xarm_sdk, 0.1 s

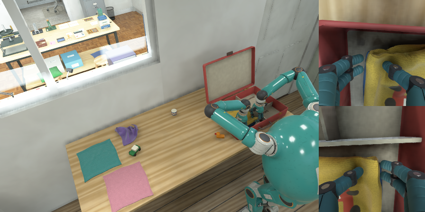R 387 -100 57, 1 -1 -100, -100 -1 -1, 29, tips 0 -24 145, 12 23 147, -12 22 147. L 381 60 53, 1 0 -100, 100 1 1, 32, tips 0 27 146, 12 -23 146, -12 -23 147. Base. Camera -383 1017 1334, 68 -29 -67, -46 -88 -9
right.set_servo_cartesian([386.9, -100.1, 56.7, -179.4, -0.3, -89.6])
right.set_gripper_position(198)
right.move_thumb(0.0, -23.7, 145.2)
right.move_index(11.5, 23.1, 146.7)
right.move_middle(-11.5, 22.3, 146.6)
left.set_servo_cartesian([380.9, 59.9, 53.1, 179.4, 0.2, 90.6])
left.set_gripper_position(218)
left.move_thumb(0.0, 26.8, 146.1)
left.move_index(11.5, -22.6, 146.4)
left.move_middle(-11.5, -22.6, 146.9)
base.move(0.0, 0.0, 0.0)

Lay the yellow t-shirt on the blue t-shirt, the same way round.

right.set_servo_cartesian([386.9, -100.1, 60.6, -179.4, -0.3, -89.6])
right.set_gripper_position(196)
right.move_thumb(0.0, -24.3, 145.2)
right.move_index(11.5, 23.4, 147.0)
right.move_middle(-11.5, 22.7, 146.5)
left.set_servo_cartesian([380.8, 60.0, 57.0, 179.5, 0.1, 90.5])
left.set_gripper_position(205)
left.move_thumb(0.0, 24.9, 145.6)
left.move_index(11.5, -22.9, 147.1)
left.move_middle(-11.5, -22.3, 146.8)
base.move(-0.1, 0.1, 0.0)
